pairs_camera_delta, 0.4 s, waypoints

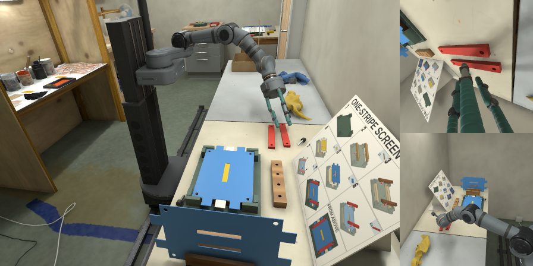R 366 -47 1025, 19 93 -32, -5 34 94, 49. Base. Camera 572, -7 -85 -52

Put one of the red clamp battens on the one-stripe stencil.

position x=+0 y=+34 z=-2 rotation rx=+0.8 ry=-0.4 rz=+0.7 | base forward=+0 left=+0 turn_left=+0.0
